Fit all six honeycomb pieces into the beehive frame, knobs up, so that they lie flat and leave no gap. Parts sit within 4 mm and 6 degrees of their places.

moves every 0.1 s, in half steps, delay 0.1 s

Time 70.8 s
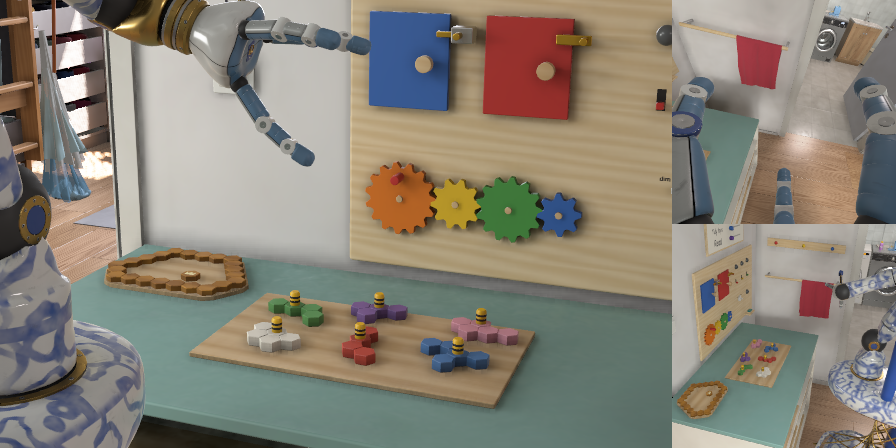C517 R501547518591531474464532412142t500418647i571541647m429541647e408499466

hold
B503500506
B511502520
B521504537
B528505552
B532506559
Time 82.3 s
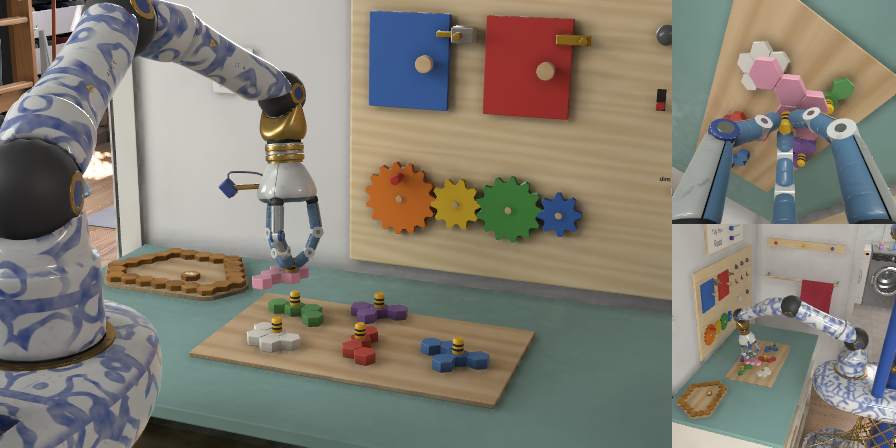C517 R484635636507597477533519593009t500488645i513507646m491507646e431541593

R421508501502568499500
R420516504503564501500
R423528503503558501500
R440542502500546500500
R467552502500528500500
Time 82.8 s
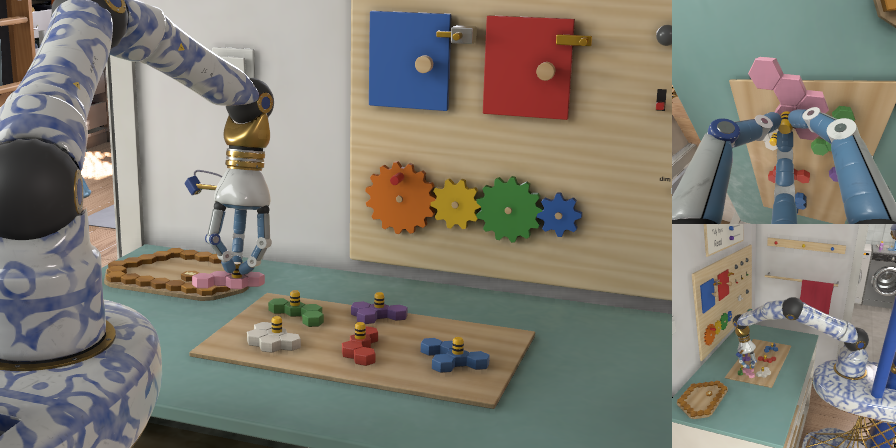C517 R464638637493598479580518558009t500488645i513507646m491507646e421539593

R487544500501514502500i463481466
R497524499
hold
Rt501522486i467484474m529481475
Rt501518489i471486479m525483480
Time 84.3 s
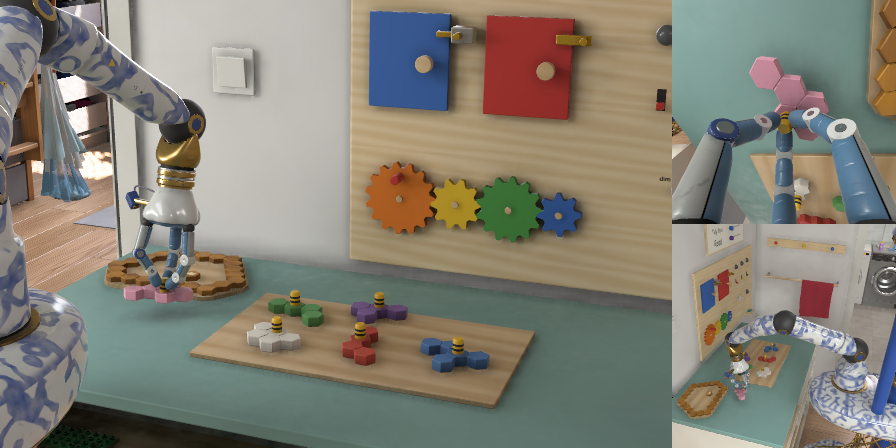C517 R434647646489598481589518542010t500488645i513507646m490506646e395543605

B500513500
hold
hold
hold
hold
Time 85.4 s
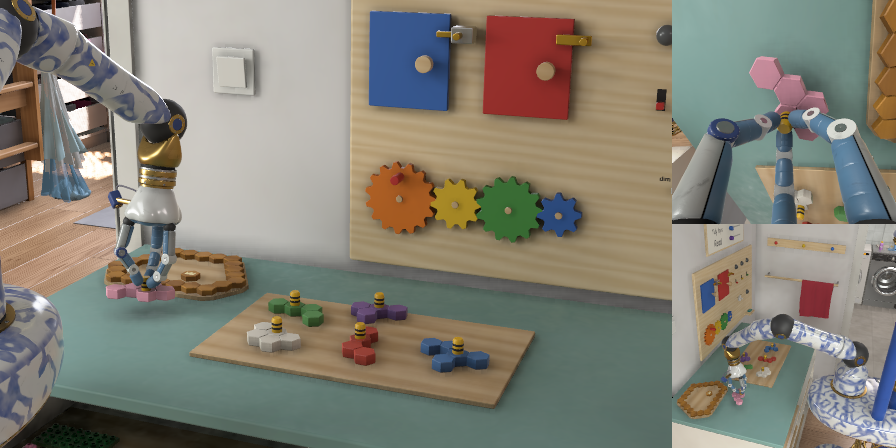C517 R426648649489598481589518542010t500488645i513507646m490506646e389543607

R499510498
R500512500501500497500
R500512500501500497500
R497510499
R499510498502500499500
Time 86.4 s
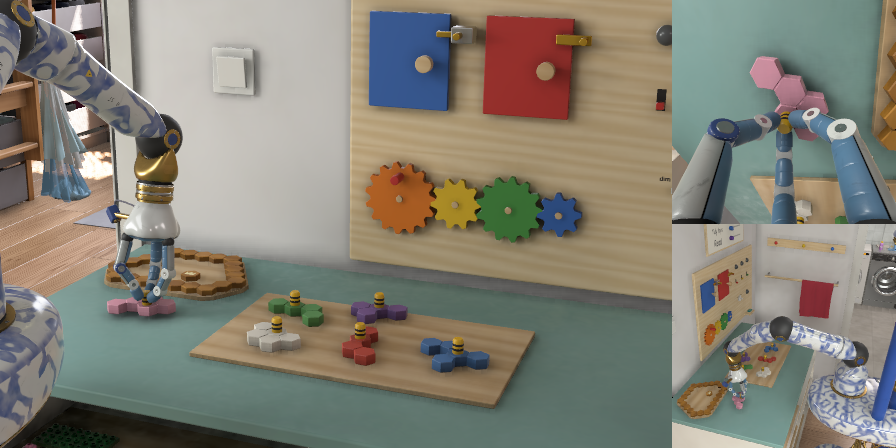C517 R426654649492598484590515542010t500488645i512507646m490506646e388545608

R500508500
hold
R500500500t501522486i467485474m529483476
Rt501522486
Rt501522487
Rt501522487
Rt501522487
Rt501522487
Rt501514492i479490486m519489487
Rt500502499i496498498m504498498
R500502500t500499500i501500500m499500500
Rt500499500i501501500m499500500
Rt500499500i501501500m499501500
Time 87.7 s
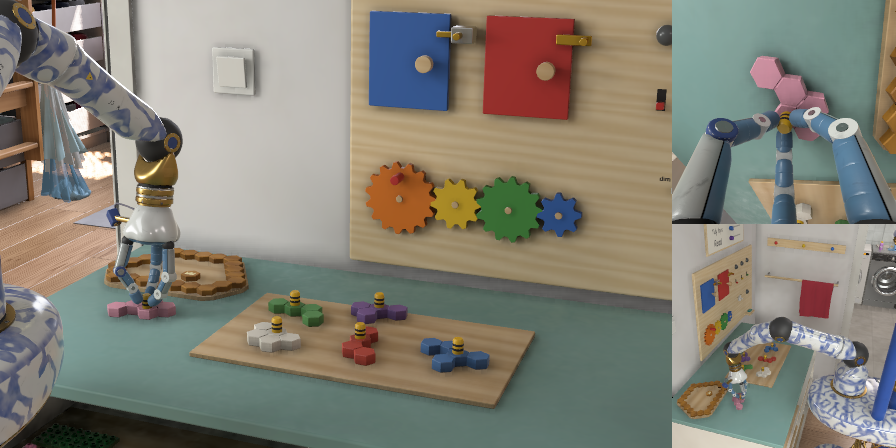C517 R425655649492598484590515542013t500486646i514507646m488507647e388546609

R500500500t500498500i501501500m499501500
R500488500t500493500i505503500m493504500
R500464500t500493500i505503500
R499448498507504502500t500496500i503502500
R499450496525516507500
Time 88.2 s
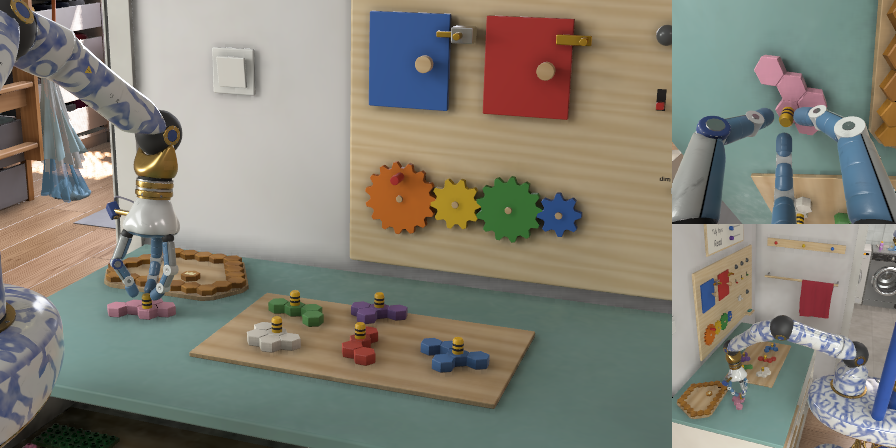C517 R425651649492598485590514542026t500479646i519510646m482510647e388544608

R501462496540526513500
R503470495545530516500t500500501
R503476495541528517500
R503480495534522515500t500499500
R503486495524514511500
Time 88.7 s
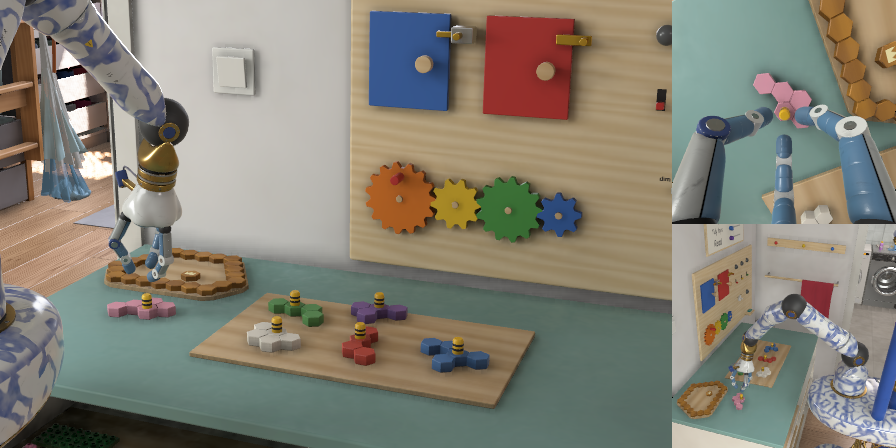C517 R425642649481596521596514525028t500478647i519511646m481511647e395525597

R501492497513508507500
hold
hold
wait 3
R499502498
hold
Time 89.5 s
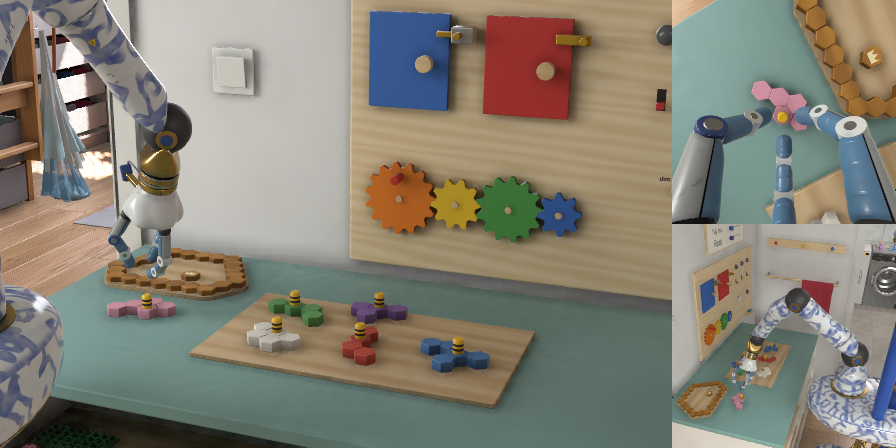C517 R426641649478593530596516522028t500478646i519511646m481511647e400521593

hold
hold
R502520499500502500500
R501540497
R501552497500502500500e512530524
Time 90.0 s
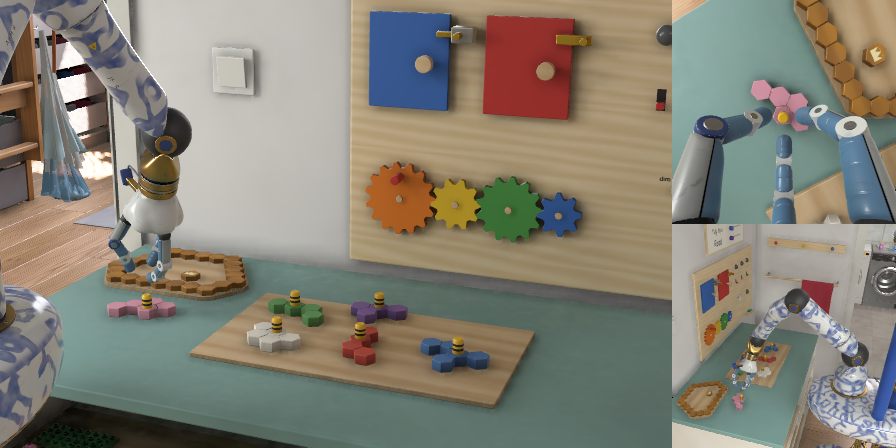C517 R426644648478593530597516521028t500478646i519511646m481511647e401522593

R502550499e511532522
R502542499e512528517
R500530500
R498516501
hold
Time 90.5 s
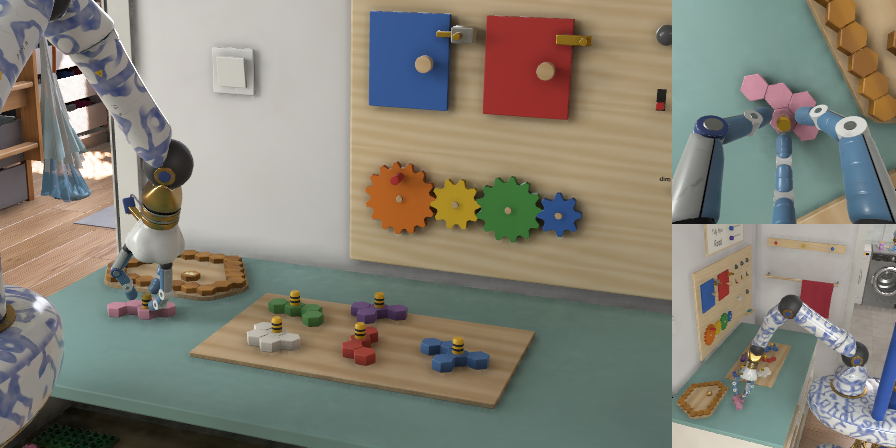C517 R426654648478593530597516521028t500478646i519511646m481511647e404529598

hold
hold
Rt500504500i496498500m504497500
hold
Rt500504500i496498500m505497500
Rt500504500i496498500m505497500
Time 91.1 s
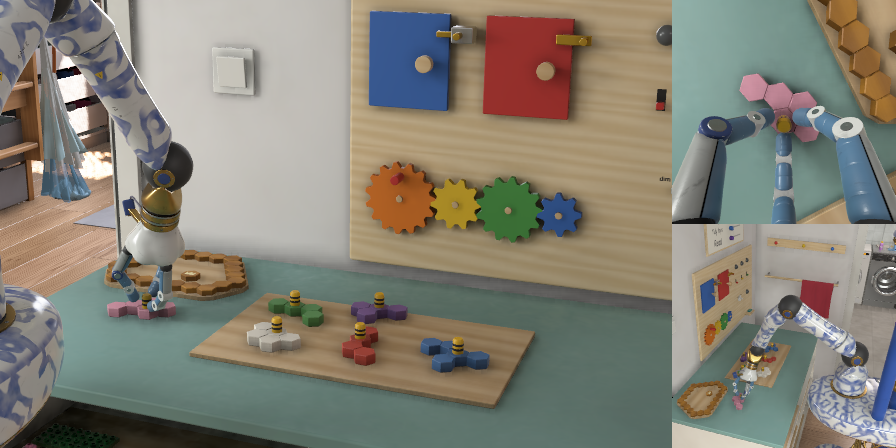C517 R426655648479593530597516520021t500481646i516509647m484509647e404530599

Rt500504500i496498500m505498500
Rt500504500i496498500m505497500
Rt500502500i499500500m501500499
Rt500511494i485491491m516491490
Rt500522486i472484478m529484477
Rt500530479i464479466m536479466
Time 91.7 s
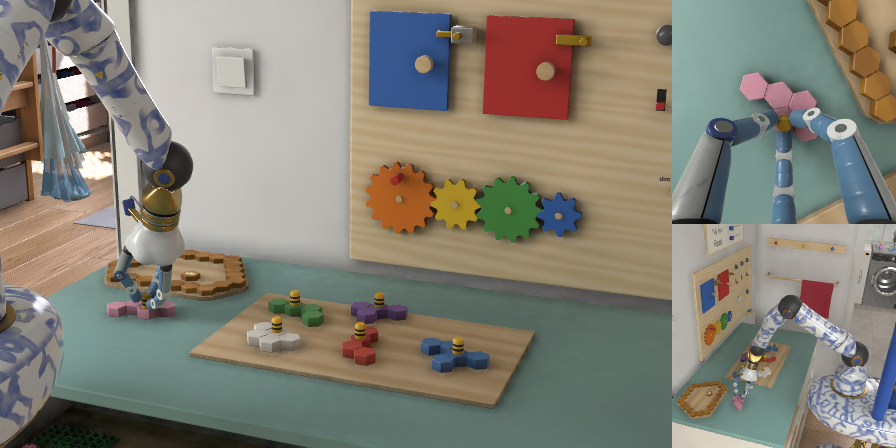C517 R426655648479593530597516520013t500485646i513507647m488507647e404530599

R500486500i465480468m535480468
R500462500t500526483i468481472m532481472
R503436510500506500500t500520488i474484480m526484480
R507416529498516501500t500519489i475484481m525484481
R516422560497526499500t500521488i473483479m527484479
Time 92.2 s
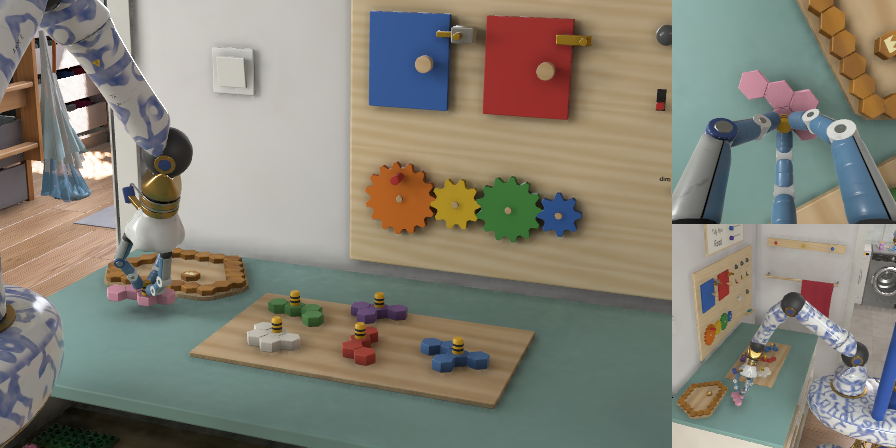C517 R426650649479593531597515520010t500487645i511507645m490506645e402525596

R523444589495534497500t500524485i470482475m530482475
R529470608495542497500t500527482i467480470m533480470e464548540
R532488616496546499500t500528481i466479469m534480469e469568549
R532498616497546499500
R534506617497546499500
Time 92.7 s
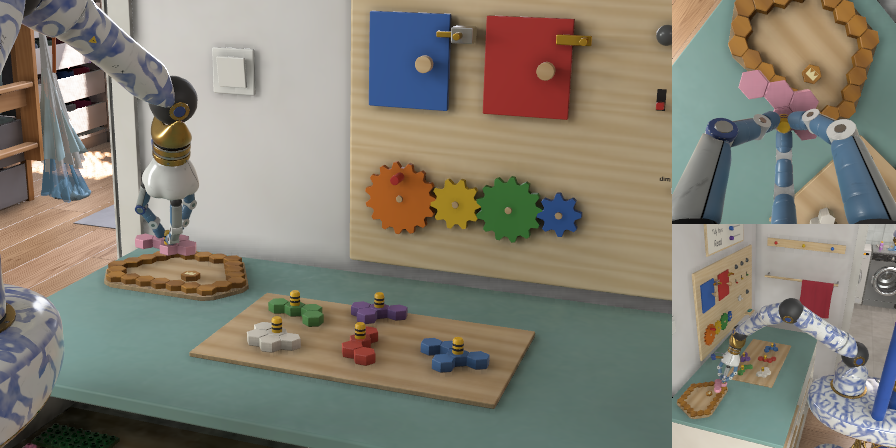C517 R432635669489594532598515491009t500487645i511507645m490506645e393531601

R533518613497542499500
R530534604499536498500
R521550575501526497500
R511560541502514499500
R505548515
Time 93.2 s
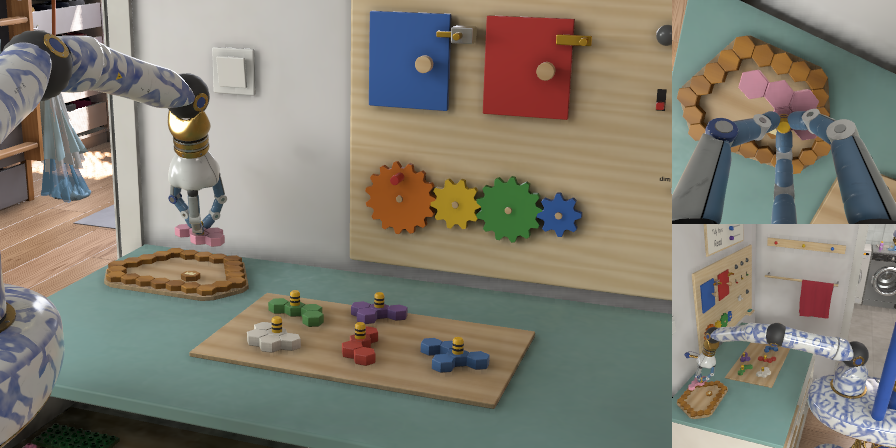C517 R440639697502595530589512456009t500487645i511507645m490506645e399560612

R504524505504502501500
R503506501
Rt500523485i471482476m529482476
Rt500520488i475484481m525484481
R500502500500500500500
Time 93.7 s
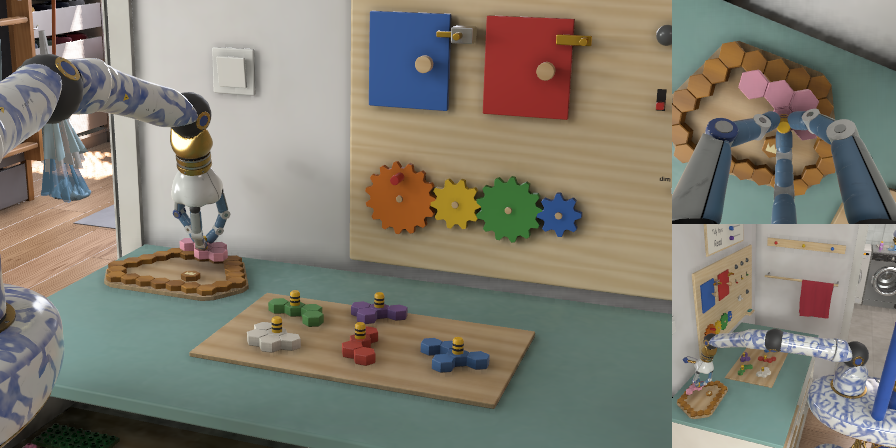C517 R441647701503595531587513452009t500487645i511507645m490506645e401566613

R502504499496500501500
R502508499494500502500
R502510499494498502500
R502508499494498502500
R504510499
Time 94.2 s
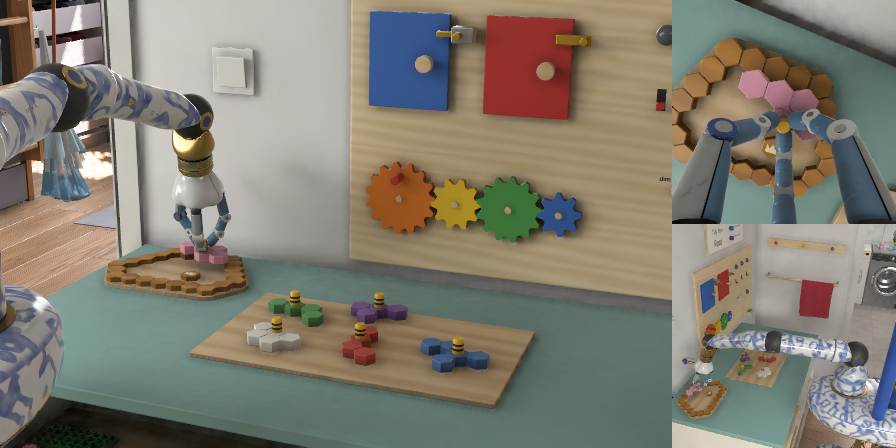C517 R441649701502596528587512452010t500487645i511507645m489506646e404569613

R502510499496500501500
R500510500
R500508500
R500508500
R500510500
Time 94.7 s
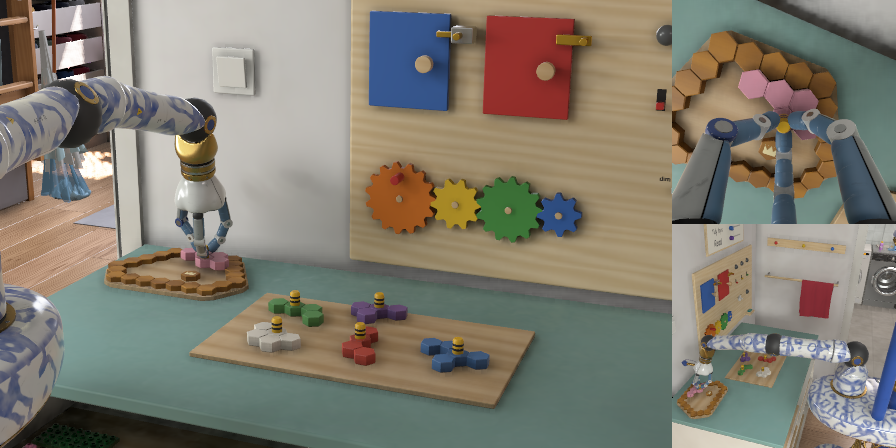C517 R442651701501597525587511452010t500487645i511507645m489506646e408574612

R500510500
R500508500
hold
Rt500523486i472482477m528482477
Rt500526483i469480473m531481473
Rt500528481i467479469m534479469
Rt500515492i481488487m519488487
R500504500t500499500i500500501m500500501
Ri501500500m499500500
Rt500499500i501501500m499501500
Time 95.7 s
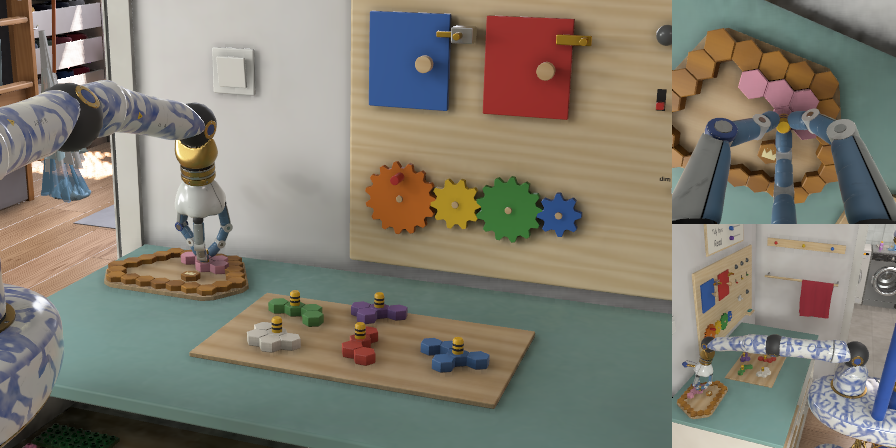C517 R442653700501597525587512452011t500486645i512507646m489506646e408576612

Rt500499499i501501499m499501499
Rt500498500i502501500m498501500
R500484500t500494500i505503500m494504500
R500458500t500494501m493504500
R506430492502498499500t500497501i504502501m495503501
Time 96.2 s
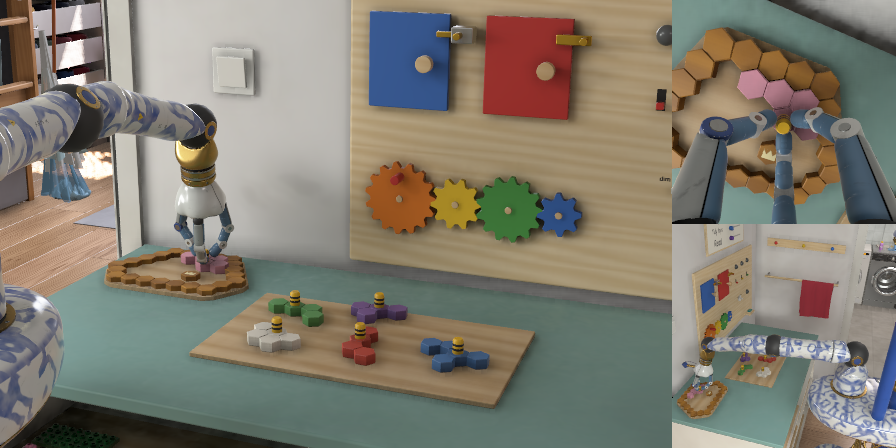C517 R442653701501597525587512452019t500482645i515509646m486508646e408575612

R516412478505496496500t500499501
R536412455510496493500e450386486
R553432429515496487500
R569458412519496481500
R574478402520496475500
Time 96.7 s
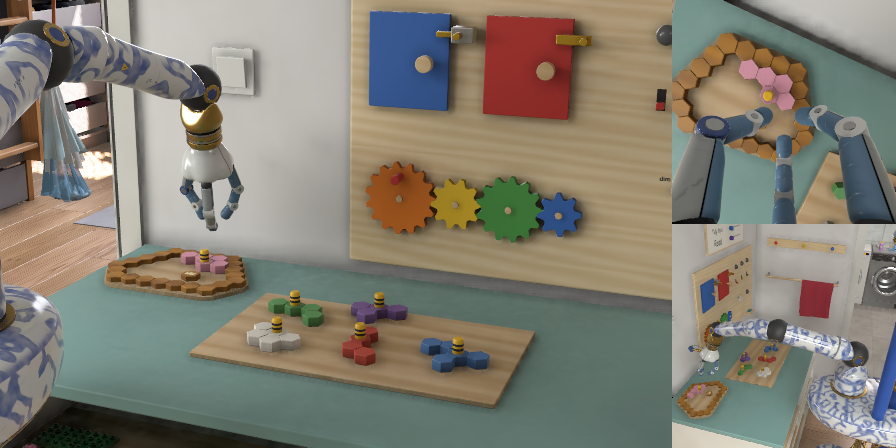C517 R447635694504595531588511455028t500478647i519511647m481511647e398550610

R576492399516496470500
R576500401511496469500
R578502400506496471500
R579500402499496475500e548456458
R579500402491494484500
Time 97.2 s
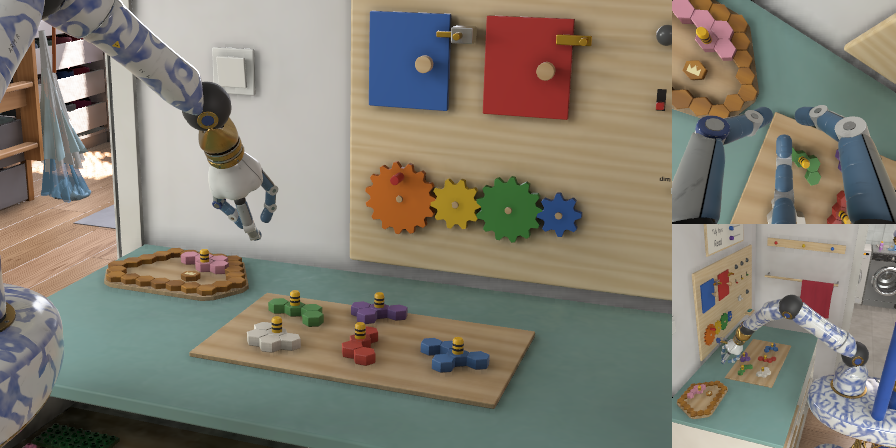C517 R469630667525585546591495459028t500478647i519511647m481511647e403527597

R579500404484492496500
R582500406481490508500
R582500406481488519500
R582502406483488526500
R584502405487488531500e591540484
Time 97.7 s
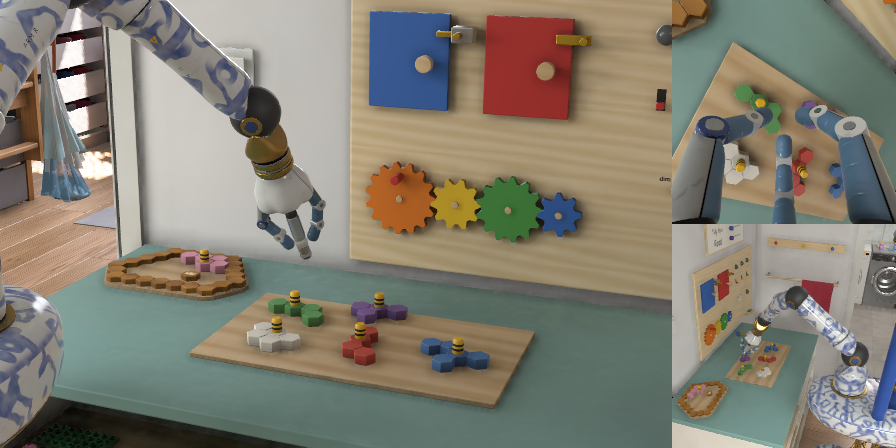C517 R488630644525589539594488467028t500478647i519511647m481511647e417525591

R580510408492488530500e598548478
R575520416497488524500
R558530432499492517500
R540538454500496508500
R520534477
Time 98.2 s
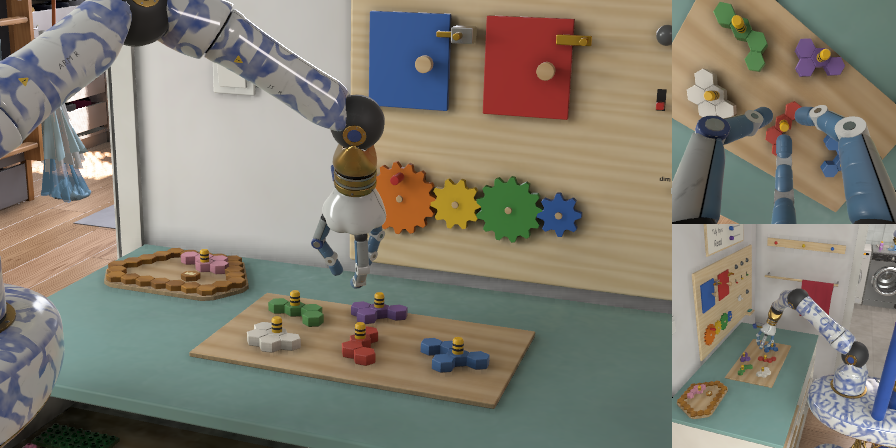C517 R508634620499595532597509477028t500478647i519511647m481511647e440536584

R508516491
R501504497
hold
hold
R498520494500498500500
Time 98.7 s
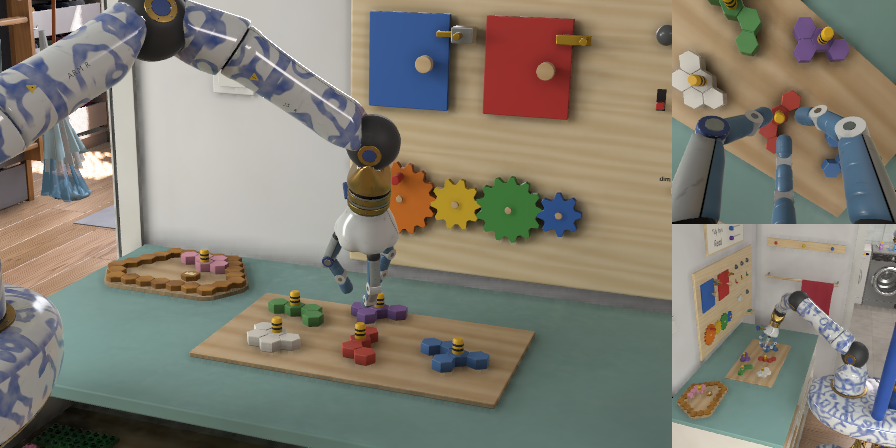C517 R512639615497595532597511478028t500478647i519511647m481511647e444540583

R496540489500496500500
R497552490
R499550496
R500542500
R499532498
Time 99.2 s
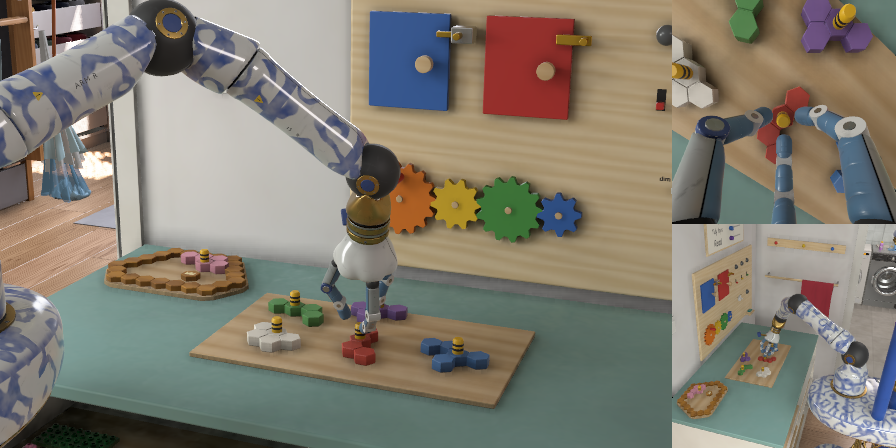C517 R511650613496595532597511480028t500478647i519511647m481511647e447544583

R499516498
R500506500
hold
hold
Rt500503500i497498500m503498500
Rt500505500i495497500m505497500
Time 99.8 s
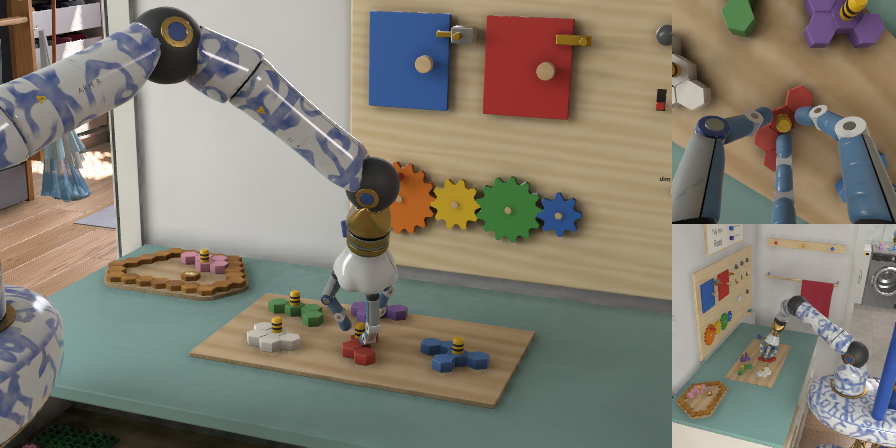C517 R511653613496595532597511480028t500478647i519511647m481511647e448547583

Rt500505500m505497500
Rt500505500i495497500m505497500
Rt500505500i495497500m506497500
Rt500503500i497498500m506497500
Rt500500499i500500499m506496499
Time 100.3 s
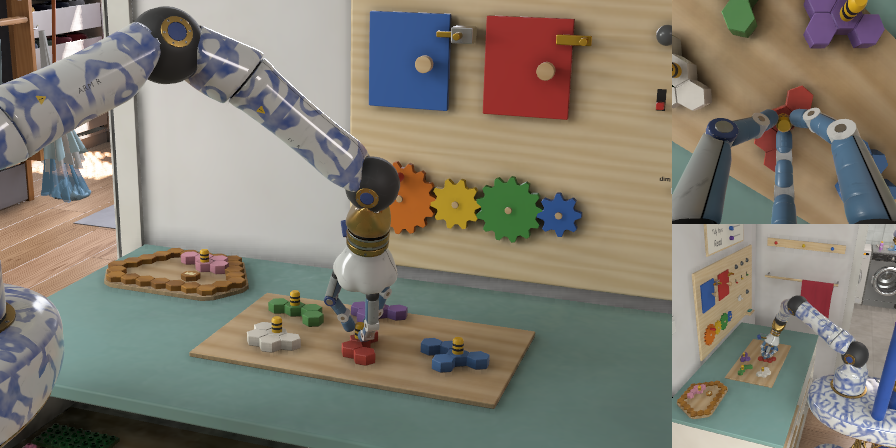C517 R511653613496595532597511480014t500485647i513508648m488507648e448547583

Rt500508496i490494494m509494494
Rt500520490i476486484m522487484
Rt500525486i470483478m527484478
R500494500i471483478m526485479
R500474500i472482478
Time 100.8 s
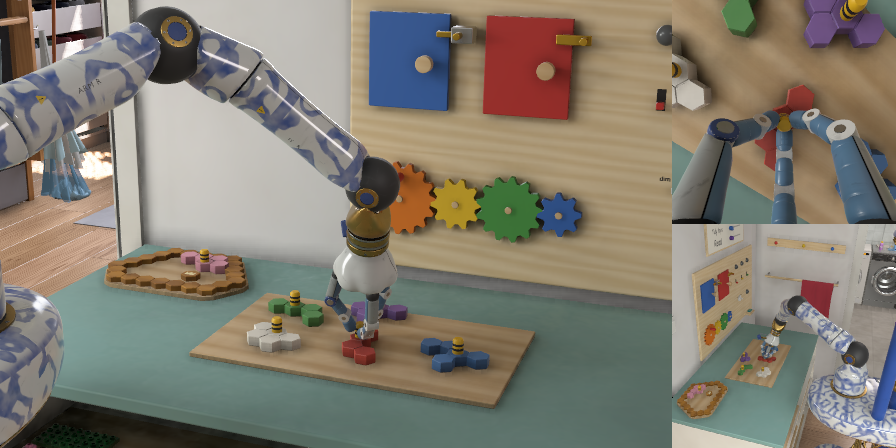C517 R511653613496595532597511480010t500486646i512508646m491506646e448547583

R495450504e480472504
R475428522500502500500
R453422544498506501500t500524485i471481476m527484478
R430440564498508501500t500527483i468479472m530482474
R414466579498510501500t500529480i465477468m533481469
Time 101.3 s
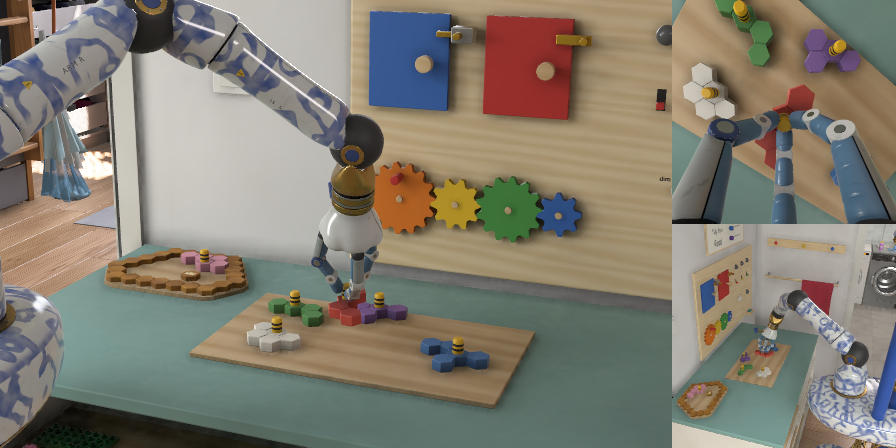C517 R505638619497595532597511477009t500487646i512508646m491506646e440537585

R406486588498512501500t500530479i464476466m534480468
R402494589496514501500e418486540
R404498588496514501500e418496540
R404498588498514501500
R404500588498516501500
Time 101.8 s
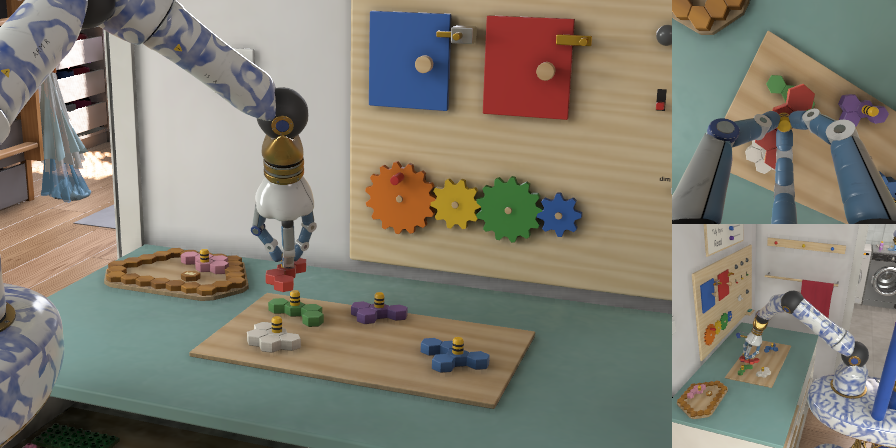C517 R480635643501595530593510466009t500487646i511508646m491506646e420531594

R405500586498516501500
R404500588498516501500
R406500588497516499500
R404500588498516501500e421534529
R404500588498516501500
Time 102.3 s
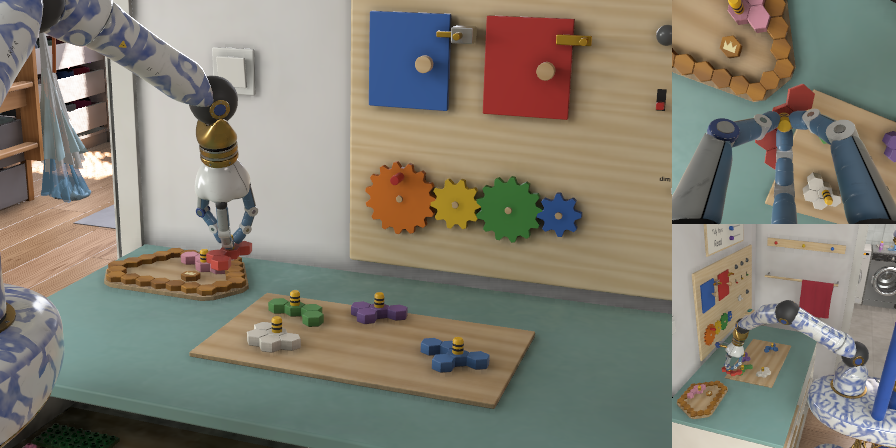C517 R455635666505596528587509452009t500487646i511508646m491506646e400534602

R406500588498516501500
R406500588500514500500
R406502588500512500500
R408504587500512500500t501530479i465475465
R414516581500510500500
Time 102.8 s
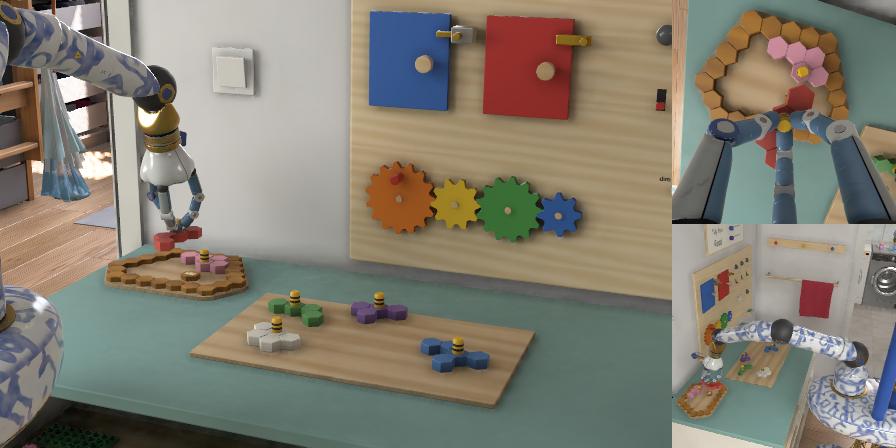C517 R429635690508596526580509441009t500487646i512508646m491506646e384546608

R424528572500508500500
R446542550501506502500
R469546528
R489530512
R499510504502500499500
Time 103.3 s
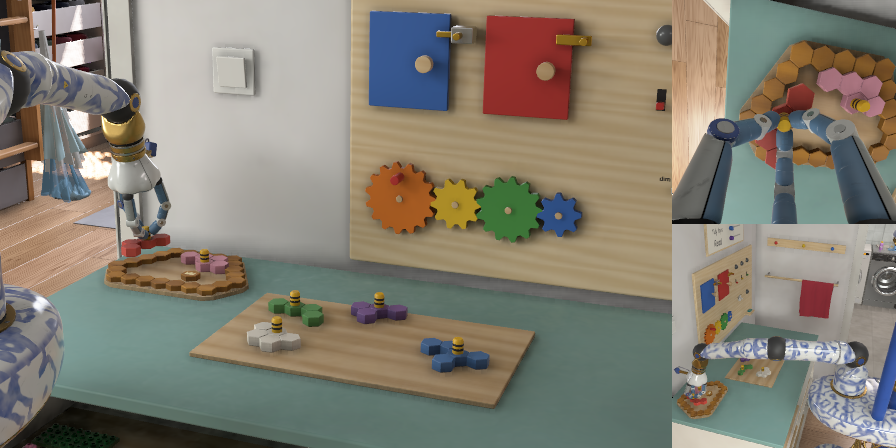C517 R414645703509597524577509437009t500487646i512507646m492506646e383564613

hold
hold
R500500500
R500504500
R499508498502502499500
R499512498t501530479i464475465m532480469
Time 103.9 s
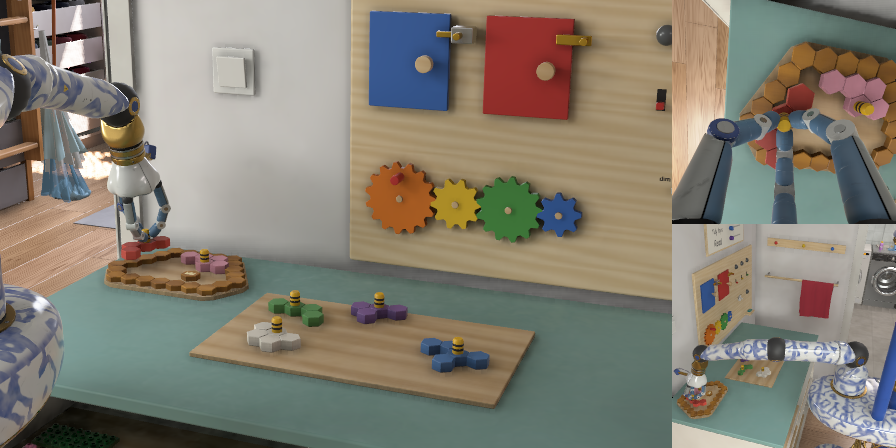C517 R414645704510596525577509437009t500487646i512507646m492506646e383565613

R499512498502502499500
R500512500
R498510501500502500500
R498510501
R499510498502502499500
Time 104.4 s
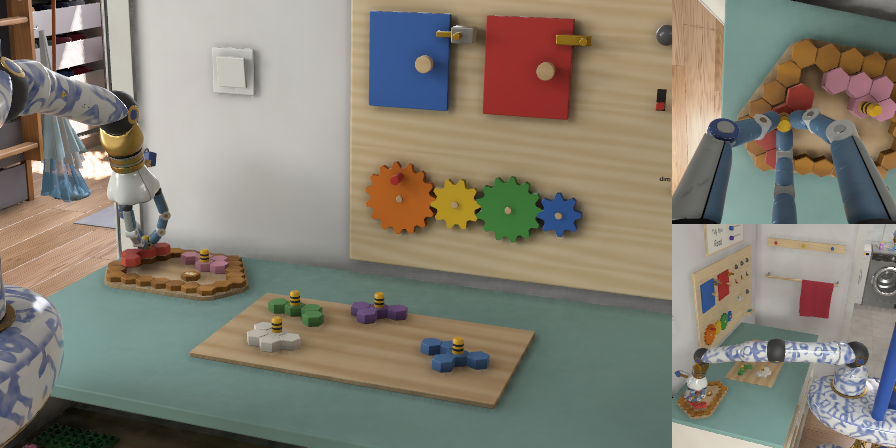C517 R414649704510596526576509435009t500487646i512507646m491506646e382566613

R499510498
R500510500
R502512499
R502512499t501530479i464474464m532481470
R500512500
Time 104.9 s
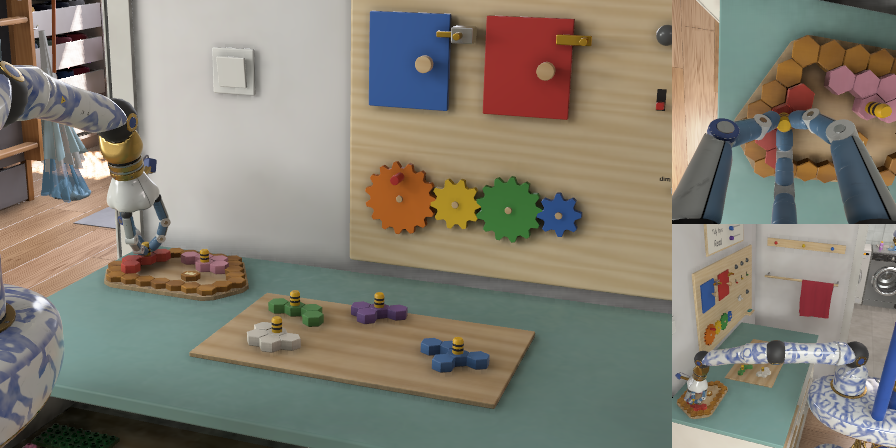C517 R414652704511596526575510435009t500487646i512507646m492506646e382568613

R500510500
R500506500t501530479i465475466
hold
Rt501530479m531481471
Rt501530479i465474465
Rt501525484i469479474m526484478
R500504500t500510495i487490492m511493493
R500506500t500499500i500500501m500501500
Rt500499500i501500500m499501500
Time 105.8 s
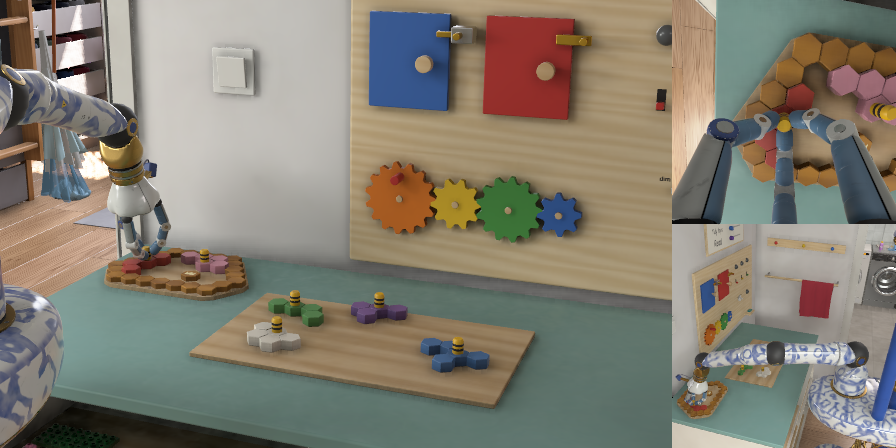C517 R414653704511596527575510435010t500486646i512507647m491506646e382569614

Rt500499500i501501500m499501500
R500502500t500498500i501500499m498501500
R500496500t500495500i504502499m494503500
R500474500t500492500i506503499m490505500
R502446499t500495500i505502500e491472497
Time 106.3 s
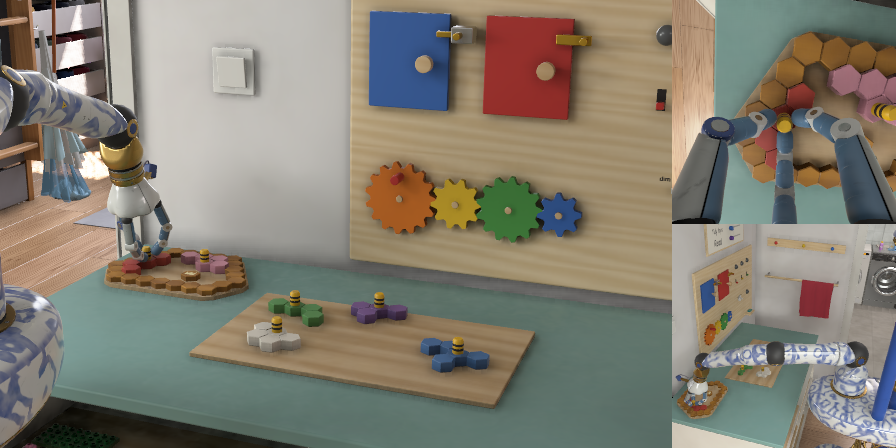C517 R414653704511596526575510435019t500481646i516509646m487509646e382569614

R514420490t500498500i502501500m495502501
R530406476497500499500
R557418455499500498500
R579442438503498497500
R593468427508498493500
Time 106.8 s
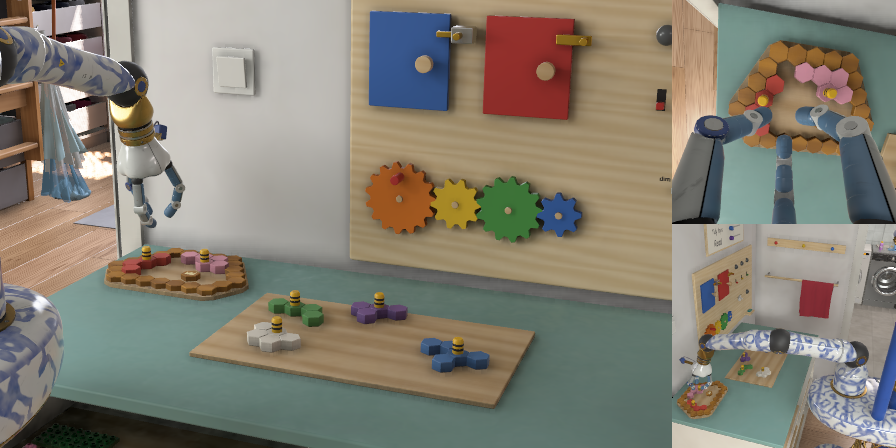C517 R423634697512596527575509435029t500478646i519511646m480512647e380554611

R599484421510500493500e513432473
R601494421512500490500e523440474
R601500421515500487500e538442474
R599500421515500487500e551442469
R599500421514500485500e567446467
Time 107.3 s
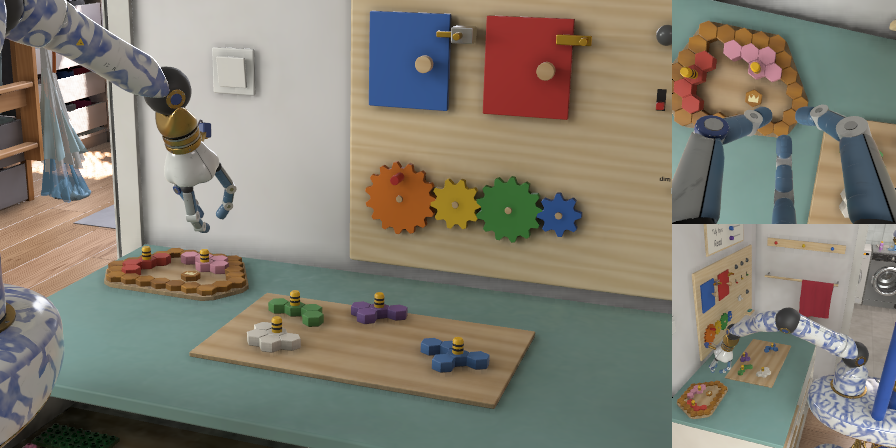C517 R449630677519590539577511437029t500478646i519511646m480512647e386535603

R602500422512500484500e575454464
R602500422508500485500e579462465
R600500423502500487500e572476469
R600500423496502487500e560488477
R600500425488502489500
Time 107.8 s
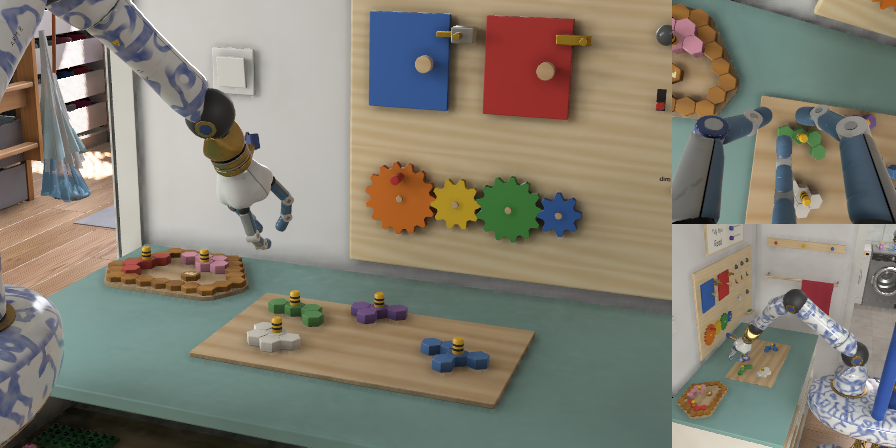C517 R476630656530584545578505437029t500478646i519511646m480512647e405524594

R598500426481502491500
R601500427474504496500
R601498427470506497500
R601500427465506500500
R601500427461506502500e539576532
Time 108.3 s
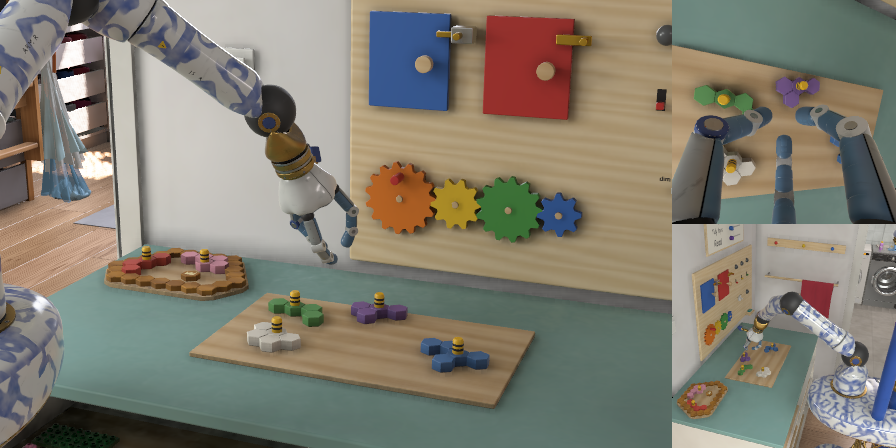C517 R503630636536590525576488436029t500478646i519511646m480512647e414530596

R601500429461506502500e553582523
R601500429461504504500e571584507
R603502426464504505500
R601506427470504503500
R594514431475504501500
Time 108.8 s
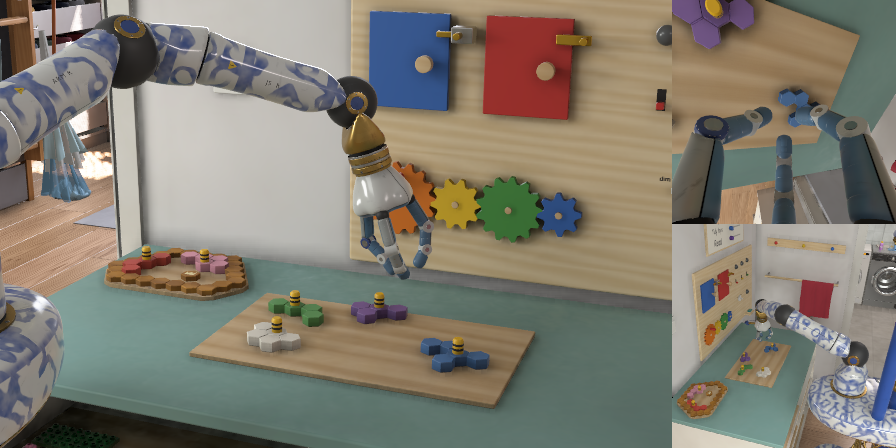C517 R527630618532594494574471440029t500478646i519511646m480512647e431551599

R585522438483502499500
R564534455491500499500
R540540473496500499500
R519530488
hold
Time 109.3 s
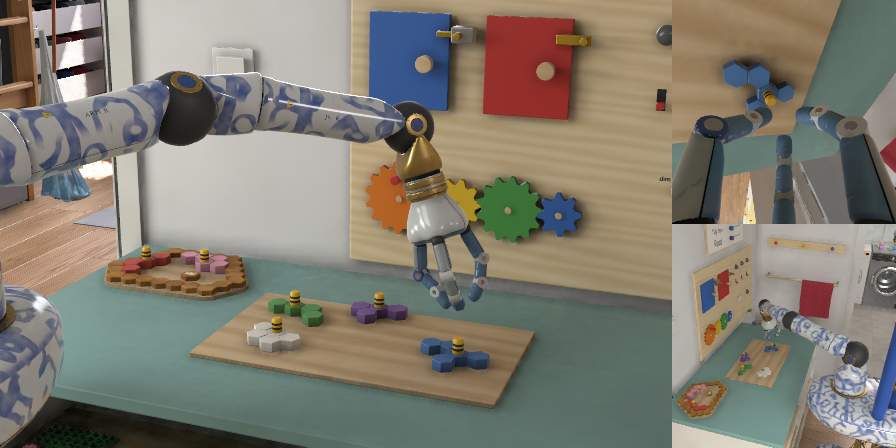C517 R546637603531593479573463443029t500478646i519511646m480512647e451567588

hold
hold
hold
hold
R501498502
R501498502
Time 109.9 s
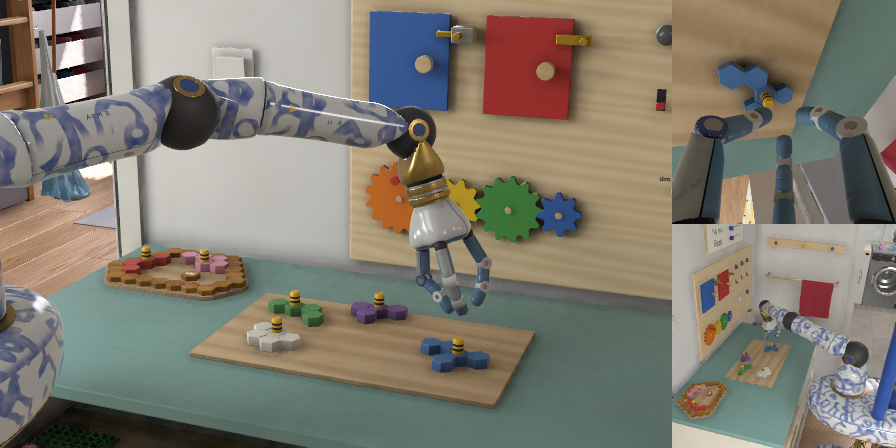C517 R547639603531593480573463443029t500478646i519511646m480512647e452569587

hold
hold
R496518495
R491540492
R492550494
R496550495
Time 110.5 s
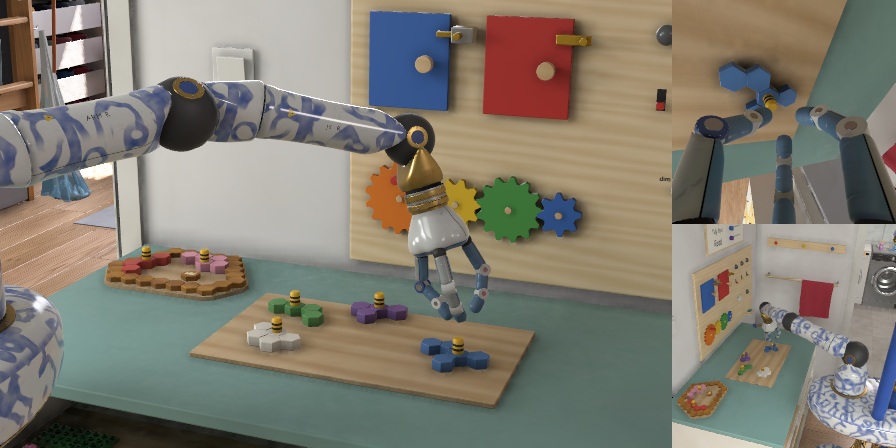C517 R546643602531593480573463443029t500478646i519511646m480512647e451570588

R499542498
R500532500
R500516500
hold
hold
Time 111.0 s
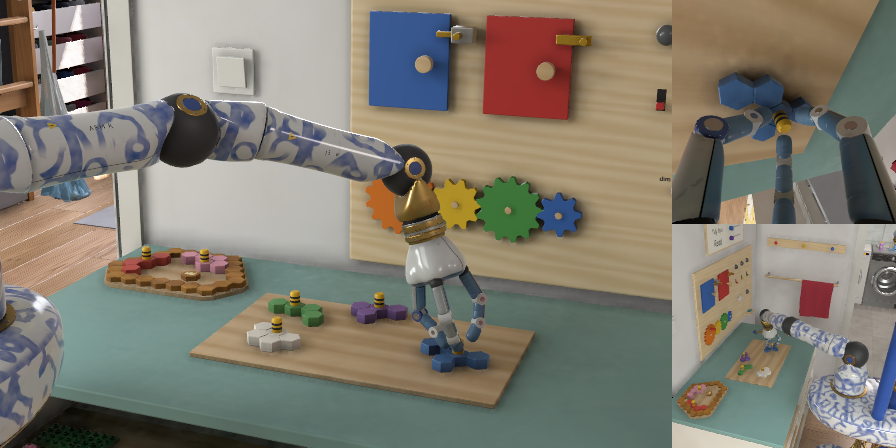C517 R545652602531593479573463443029t500478646i519511646m480511647e452575588

Rt500502500i498499500m503498500
Rt500505500i496498500m505497500
Ri496498500
Rt500505500i496498500m505497500
Rt500505500i496498500m505497500
